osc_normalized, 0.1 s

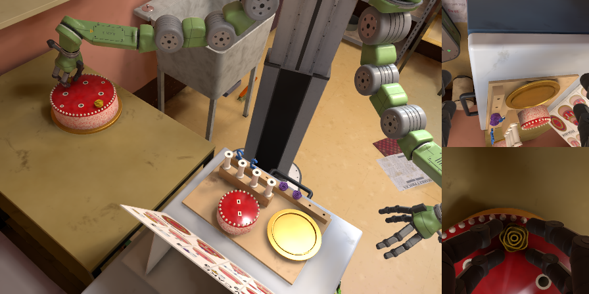R 291 -833 104, -7 -35 -93, -98 18 1, 23, tips 18 -20 147, 18 19 146, -18 18 147, -18 -20 146. L 577 344 115, 10 -58 -81, 95 -19 25, 126, tips 19 74 146, 18 -74 146, -18 -74 146, -18 74 146. Base. Camera 1152 -87 990, -63 -9 -77, -26 96 10

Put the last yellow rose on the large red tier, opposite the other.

[-0.002, 0.000, 0.008, 0.000, 0.000, 0.000, 0.67, 0.000, 0.000, 0.000, 0.000, 0.000, 0.000, 0.000, 0.000, 0.000, 0.000, 0.000, 0.000, 0.000, 0.000, 0.000, 0.000, 0.000, 0.000, -1.00, 0.000, 0.000, 0.000, 0.000, 0.000, 0.000, 0.000, 0.000, 0.000, 0.000, 0.000, 0.000, 0.000, 0.000, 0.000]
